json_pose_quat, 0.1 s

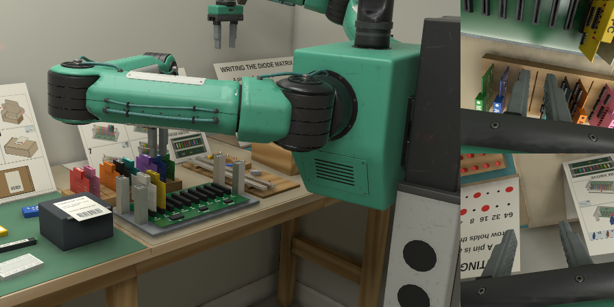R 684 -363 347, -1 -1 -100, 21 98 -1, 50. L 534 118 130, 0 0 -100, 22 97 0, 18. Base. Camera -394 1143 549, 54 -79 -29, -82 -58 3
{"right": {"position": [0.684, -0.363, 0.347], "rotation": [0.002, -0.106, -0.994, 0.003], "gripper": 0.050}, "left": {"position": [0.534, 0.118, 0.130], "rotation": [0.001, -0.113, -0.994, -0.001], "gripper": 0.018}, "base": [0.000, 0.000, 0.000]}

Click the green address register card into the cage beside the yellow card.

{"left": {"position": [0.563, 0.075, 0.125], "rotation": [-0.001, -0.112, -0.994, 0.001]}}
